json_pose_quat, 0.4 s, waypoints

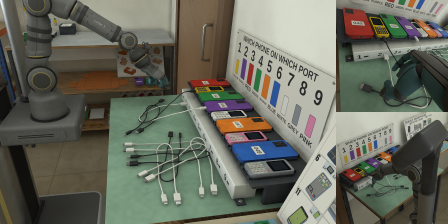R 500 -18 82, 20 33 -92, 68 -73 -11, 15, tips 14 20 90, 14 59 91, 6 36 62. Base. Camera 377 -1024 502, 14 88 -46, 99 -14 1
{"arm": {"position": [0.500, -0.018, 0.082], "rotation": [0.122, -0.916, -0.348, -0.157], "gripper": 0.015, "thumb": [0.014, 0.020, 0.090], "index": [0.014, 0.059, 0.091], "middle": [0.006, 0.036, 0.062]}, "base": [0.000, 0.000, 0.000]}

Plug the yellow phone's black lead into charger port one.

{"arm": {"position": [0.485, -0.008, 0.064], "rotation": [0.083, -0.890, -0.413, -0.172], "thumb": [0.014, 0.019, 0.090], "index": [0.014, 0.060, 0.092]}, "base": [0.000, -0.001, 0.000]}
